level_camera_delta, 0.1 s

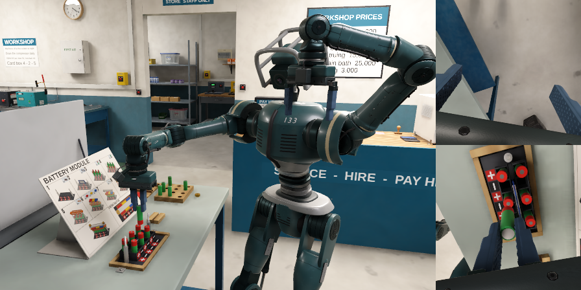R -253 448 987, 1 100 1, -98 1 22, 17. L 235 116 844, 0 100 0, 68 0 -73, 110. Base. Camera 610, 0 23 97, 100 -1 0

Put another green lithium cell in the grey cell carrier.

R495522479499500501483 L500500500 B500500500
